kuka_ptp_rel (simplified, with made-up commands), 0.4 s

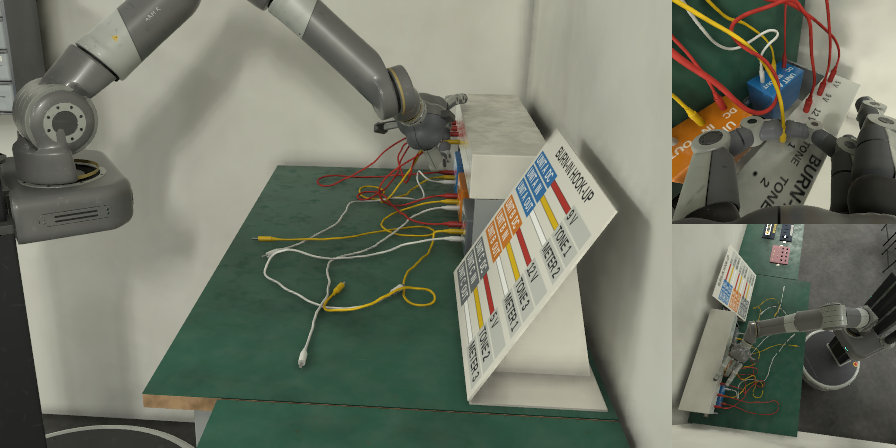R joints -6 45 -31 94 91 60 -152, 834 -59 138, 76 39 -52, 32 48 82, 0, tips 0 -13 156, 30 101 174, 0 10 159, -30 99 175. Torso joints 677. Base. Camera -122 -1391 560, 43 83 -35, 89 -46 0

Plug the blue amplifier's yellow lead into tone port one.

PTP_REL {A1 -0.61, A2 -1.06, A3 0.10, A4 1.94, A5 0.76, A6 -0.36, A7 -1.16}
SET_base({forward 0.3, left 0.0, turn_left -0.06})
